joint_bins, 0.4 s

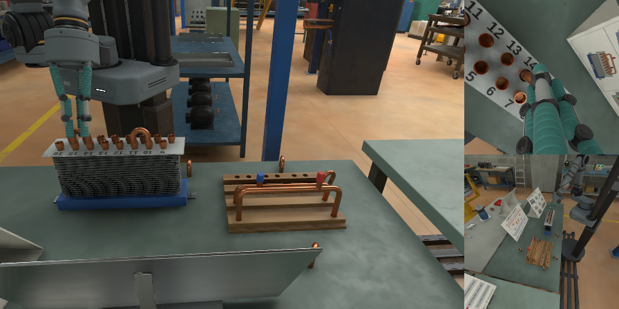R joints 13 -90 5 139 -50 29 -13, 365 245 197, 34 20 -92, 79 46 40, 18. Torso joints 754. Base. Camera 773 774 483, -80 -34 -49, -41 91 3

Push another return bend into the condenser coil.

128 128 128 128 128 128 129 66 128 128 128 128
